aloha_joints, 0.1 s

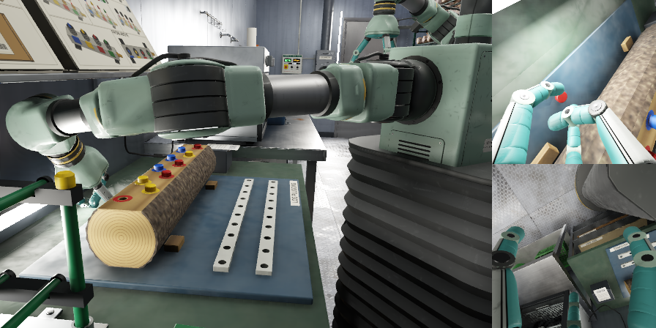R joints 118 31 -72 108 -110 142 122, 362 -123 338, 0 0 -100, 0 100 0, 142, tips 0 -82 147, 71 41 147, -71 41 147. L joints 90 99 -100 68 -70 83 -107, 350 659 61, 49 -40 -78, 58 -52 63, 34, tips 0 -26 111, 21 -12 147, -21 -13 147. Torso joints 324. Base. Camera -405 731 331, 85 -46 -26, -47 -88 2
[1.564, 1.726, -1.754, 1.187, -1.228, 1.441, -1.868, 0.24, 0.000, -0.026, 0.111, 0.021, -0.012, 0.147, -0.021, -0.013, 0.147, 2.067, 0.540, -1.263, 1.891, -1.925, 2.485, 2.132, 1.00, 0.000, -0.082, 0.147, 0.071, 0.041, 0.147, -0.071, 0.041, 0.147, 0.324, 0.000, 0.000, 0.000]

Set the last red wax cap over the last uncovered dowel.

[1.555, 1.709, -1.749, 1.168, -1.237, 1.478, -1.882, 0.24, 0.000, -0.026, 0.111, 0.021, -0.012, 0.147, -0.021, -0.013, 0.147, 2.067, 0.540, -1.262, 1.892, -1.924, 2.486, 2.133, 1.00, 0.000, -0.082, 0.147, 0.071, 0.041, 0.147, -0.071, 0.041, 0.147, 0.324, 0.000, 0.000, 0.000]
